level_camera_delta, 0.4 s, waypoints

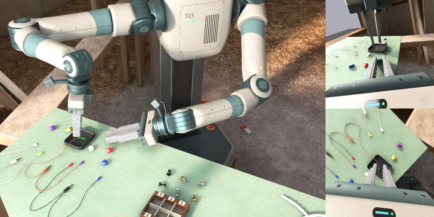R -286 783 910, -15 99 -1, -10 -1 100, 23. L -177 814 912, -94 33 7, 7 0 100, 20. Camera 830, 0 61 80, 100 0 0

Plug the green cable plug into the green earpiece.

R504511500500501500494 L511497499500499500480
